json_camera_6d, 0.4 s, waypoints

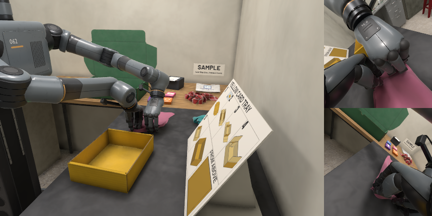R -131 83 979, 0 92 39, 23 -38 89, 0, tips 16 36 125, 24 49 124, 6 51 125, -13 48 121. L -50 90 964, 0 92 39, 22 -38 90, 0, tips 16 -37 125, 24 -53 126, 6 -52 126, -13 -47 121. Base. Camera 444, 1 -93 -35
{"right": {"position": [-0.131, 0.083, 0.979], "rotation": [-0.972, -0.089, 0.217, 0.234, -0.383, 0.893], "gripper": 0.000, "thumb": [0.016, 0.036, 0.125], "index": [0.024, 0.049, 0.124], "middle": [0.006, 0.051, 0.125], "ring": [-0.013, 0.048, 0.121]}, "left": {"position": [-0.050, 0.090, 0.964], "rotation": [-0.975, -0.087, 0.205, 0.223, -0.380, 0.898], "gripper": 0.000, "thumb": [0.016, -0.037, 0.125], "index": [0.024, -0.053, 0.126], "middle": [0.006, -0.052, 0.126], "ring": [-0.013, -0.047, 0.121]}, "base": [0.000, 0.000, 0.000]}

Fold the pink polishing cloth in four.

{"right": {"position": [-0.131, 0.075, 0.978], "rotation": [-0.970, -0.098, 0.224, 0.245, -0.378, 0.893], "gripper": 0.000, "thumb": [0.018, 0.051, 0.120], "index": [0.023, 0.041, 0.122], "middle": [0.006, 0.046, 0.123], "ring": [-0.012, 0.048, 0.121]}, "left": {"position": [-0.049, 0.080, 0.965], "rotation": [-0.976, -0.088, 0.198, 0.217, -0.380, 0.899], "gripper": 0.000, "thumb": [0.018, -0.055, 0.119], "index": [0.023, -0.042, 0.122], "middle": [0.006, -0.045, 0.123], "ring": [-0.013, -0.047, 0.121]}, "base": [0.000, 0.000, -0.001]}
